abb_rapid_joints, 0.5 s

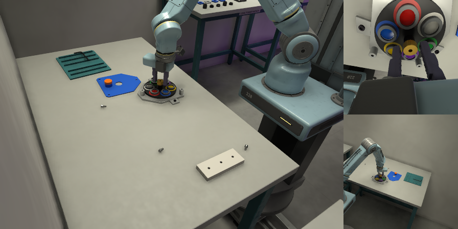R joints 40 38 23 111 -37 42 -44, 502 -186 52, -1 -1 -100, 56 -83 1, 31. Torso joints 529. Base. Camera 924 502 543, -44 -65 -62, -85 52 6
MoveAbsJ [39.6,38.5,23.5,110.7,-37.2,42.2,-44.0], vmax, fine, tool0;
g_MoveTo 30.9;
Set_torso [529.4];
Set_base [0.0,0.0,0.0];

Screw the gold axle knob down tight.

MoveAbsJ [47.3,40.8,32.4,110.8,-46.4,44.5,-79.7], vmax, fine, tool0;
Set_base [0.0,0.1,0.0];
